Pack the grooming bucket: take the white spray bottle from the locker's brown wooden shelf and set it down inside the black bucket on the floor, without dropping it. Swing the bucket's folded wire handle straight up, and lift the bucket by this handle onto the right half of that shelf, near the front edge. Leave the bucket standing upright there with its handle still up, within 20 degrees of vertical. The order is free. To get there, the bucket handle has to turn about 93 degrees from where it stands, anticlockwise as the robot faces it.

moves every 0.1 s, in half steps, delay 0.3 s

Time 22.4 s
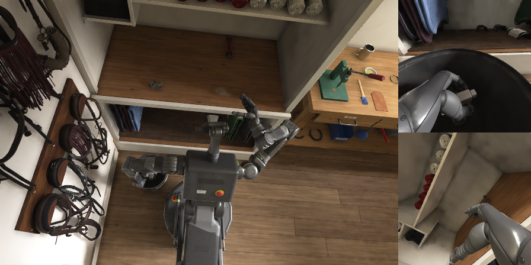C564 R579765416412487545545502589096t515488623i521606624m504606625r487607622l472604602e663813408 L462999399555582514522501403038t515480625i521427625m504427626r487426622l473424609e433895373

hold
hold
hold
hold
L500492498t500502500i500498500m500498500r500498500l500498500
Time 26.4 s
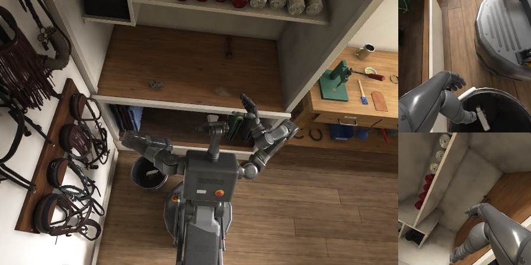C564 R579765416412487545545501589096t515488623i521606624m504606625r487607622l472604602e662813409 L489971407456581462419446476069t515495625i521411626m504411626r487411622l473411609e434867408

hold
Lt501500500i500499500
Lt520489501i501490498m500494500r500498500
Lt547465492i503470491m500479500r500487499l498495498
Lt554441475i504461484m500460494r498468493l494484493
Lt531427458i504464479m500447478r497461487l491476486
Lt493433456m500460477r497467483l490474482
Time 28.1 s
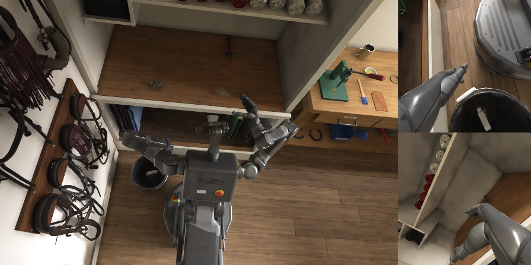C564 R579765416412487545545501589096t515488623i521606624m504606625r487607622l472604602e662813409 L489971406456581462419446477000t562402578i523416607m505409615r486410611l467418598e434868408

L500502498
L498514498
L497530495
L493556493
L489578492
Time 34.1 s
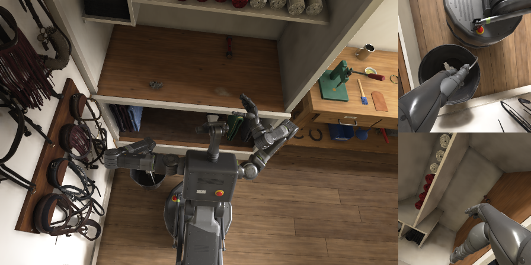C564 R579765416412487545545501589096t515488623i521606624m504606625r487607622l472604602e663813409 L444939385434553447440420494000t564404580i523420605m505416611r487421606l468432591e416848368

hold
hold
Ll500501500
hold
hold
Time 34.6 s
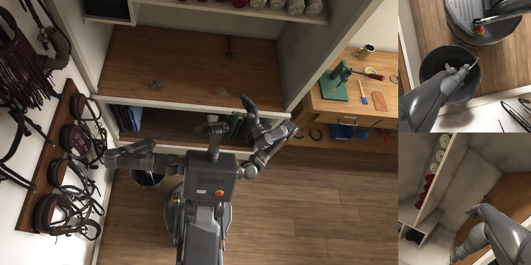C564 R579765416412487545545501589096t515488623i521606624m504606625r487607622l472604602e663813409 L444939385434553447441420494000t564404580i523420605m505416611r487421606l469431591e416848368

hold
Ll500502500
R503496496
R503492494e506494491 L502488500
R501482492502500500500e508488487 L502480502504500499500e501482496
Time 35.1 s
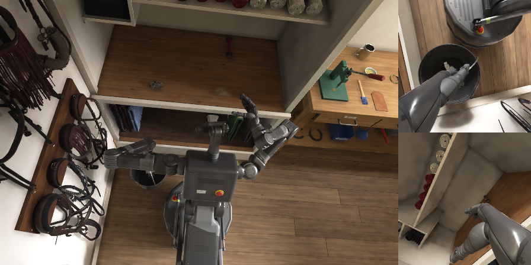C564 R579765416412487545545501589096t515488623i521606624m504606625r487607622l472604602e663813409 L444939385434553447440420494000t564404580i523420605m505416611r487421606l468431591e416848368

R504474489e509482485 L502470500e501474496
R504468491e509478485 L502466500e500466498
R503462494e509472481 L502460500e502460498
R501456494502500500500e508468479 L502454500e501456494
R501452494e505466481 L504446499e500456488
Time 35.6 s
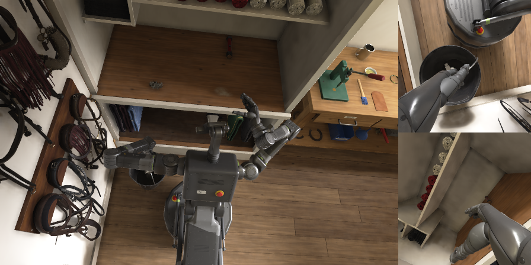C564 R579760415412487545545501589096t515488623i521606624m504606625r487607622l472604602e664809405 L444934386434554448441420493000t564404580i523419605m505416611r487421606l468432591e416844368

R503454496e503468484 L504450501504500499500e500460488
R505462497e505472485 L502458500e502464490
R502468498e507476485 L502464500e503466494
R502466498e507474483 L502462500e503462494
R503456496e506466479 L502454500l501500499e503454492
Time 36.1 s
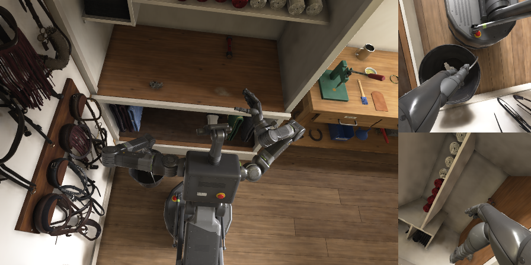C564 R579748414412486545545500589096t515488623i521606624m504606625r487607622l472604602e665800400 L444922386434554449441420492000t564404580i523420605m505416611r487421606l468432591e416834366

R503452494e507462475 L502448498e503450492
R503452496e506462477 L502448498e503452492
R504458501e506468479 L502454500e503456492
R504458501e504466478 L502454500e503456492
R502458498e503466480 L502454500e504456491
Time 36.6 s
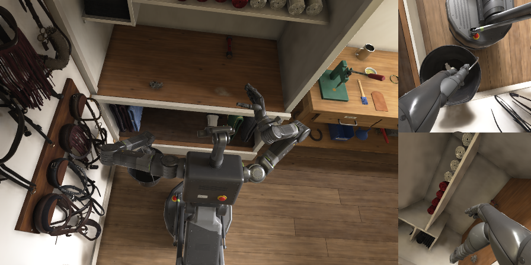C564 R579737413412486545545500589096t515488623i521606624m504606625r487607622l472604602e667791394 L444911386434554448441420492000t564404580i523419605m505416611r487421606l469431591e417823366

R503456496e503464480 L502450500l500502500e504454491
R503452496e502462478 L504448499e504452489
R504452499e504460478 L502448498e502452488
R504454501e502462480 L502450498i499501499e502454488
R504458501e501464482 L502452500e504456491
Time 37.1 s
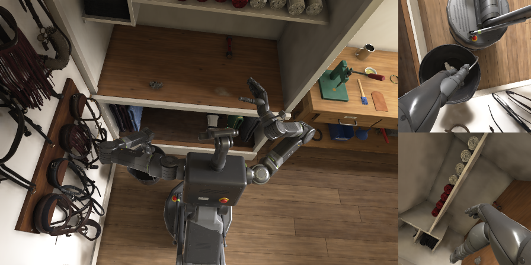C564 R579727414412486545545500589096t515488623i521606624m504606625r487607622l472604602e668782389 L444901386433554448441420492000t564404580i523419605m505416611r487421606l468431591e419812364

R502456498e501462482 L502450500e504456491
R502452498e499458484 L502448498e502454488
R504454499e499460484 L502450498i500502500e502456488
R505456497e501462484 L504452499e504456491
R504456499e501460484 L504452499e503456492
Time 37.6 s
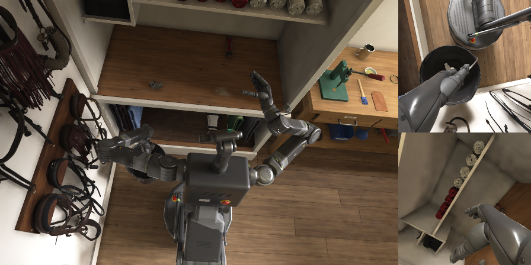C564 R579715414412486545545500589096t515488623i521606624m504606625r487607622l472604602e668772384 L444890386433554448441420492000t564404580i522419604m505416611r487421606l468432591e420801363

R504456499500500500500e499460486 L502450500500500498500i501502500e502456490
R504456501e498460487 L502450498e502458490
R504454501e498458489 L502450498e502456490
R502456498e498460489 L502452498i500501500l500501500e502456490
R502456498e498458489 L502450498e502456490
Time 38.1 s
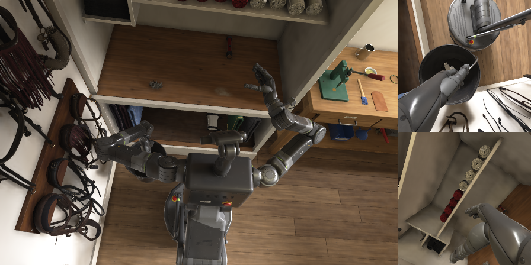C564 R579704415412486545545500589096t515488623i521606624m504606625r487607622l472604602e668762380 L444878386434554448441420493000t564404580i523420605m505416611r487421606l468432591e421791361

R504454499498500500500e498456489 L502448500e502456490
R504452501e497456491 L504448501i500501500e500456490
R504456501e497460493 L504452499e500458490
R504460501e499464494 L502456498e501460492
R504456499e499460494 L502452500e501458492
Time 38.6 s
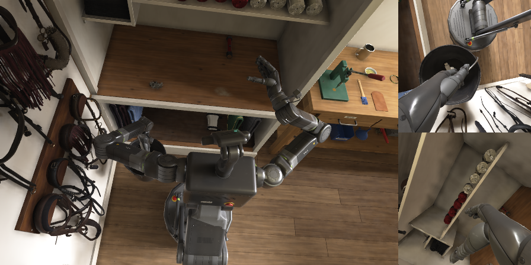C564 R579692415411487545545501589096t515488623i521606624m504606625r487607622l472604602e668751378 L444867386433554448441420493000t564404580i523419605m505416611r487421606l468432591e422780360

R504454499e499458494 L502450500e501458492
R504454501e499458496 L504448499l501501500e499458492
R504458501e498462498 L504454499500500498500e499462492
R504460501e498464500 L502456498e499464492
R504462499e498464498 L502458500e501464492
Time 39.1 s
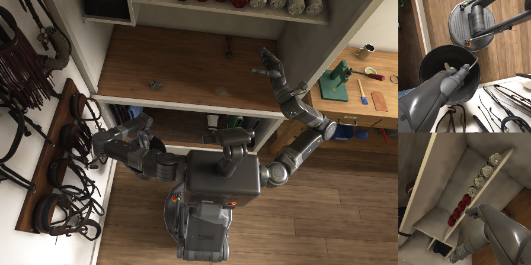C564 R579681416412487545545501589096t515488623i521606624m504606625r487607622l472604602e668741376 L444855385434554448441420493000t564404580i523419605m505416611r487421606l468432591e423770358

R504468499e501468496 L502464500e501464494
R504476499e500476498 L504472501e501474494
R504484499e496484501 L502478498
R503490496e495492503 Li500502500
R503494496 Ll500501499
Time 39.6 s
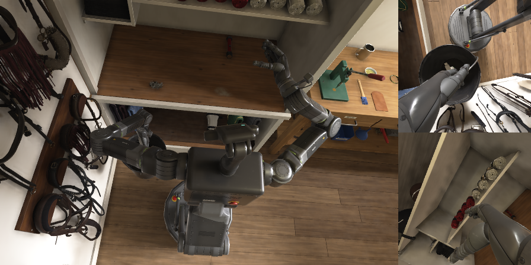C564 R579673416412487545545501589096t515488623i521606624m504606625r487607622l472604602e667732376 L444847385434553448441420494000t564404580i523419605m505416611r487421606l469431591e424762358

hold
hold
hold
Li501502499l500501500
hold
